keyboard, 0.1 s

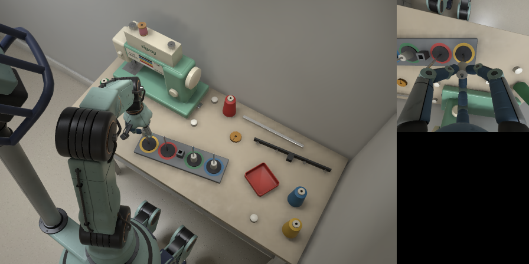R -227 1102 573, 3 100 -2, -62 4 78, 15, tips 0 -17 145, 13 7 144, -13 7 144. Base. Camera 1230, -3 89 46, 100 3 0

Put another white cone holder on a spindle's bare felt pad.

> f17 w1 x15 thumb 0 1 -1 index 1 0 1
